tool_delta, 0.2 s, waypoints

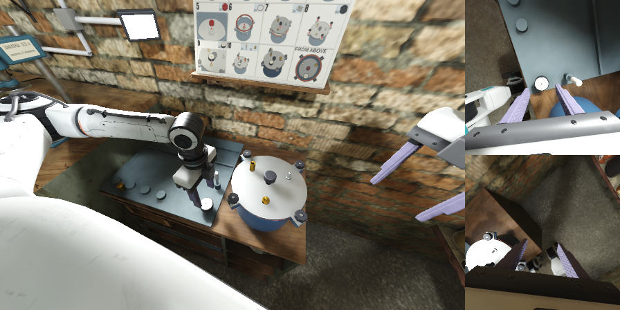R 350 290 164, 0 100 0, 40 0 -92, 80. L -92 457 262, 0 100 1, 42 -1 91, 68. Base. Head 25 46. Camera 567, 0 72 69, 100 0 0

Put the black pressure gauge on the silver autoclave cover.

R503501507500500500500 L502495532501500497500 B500500500
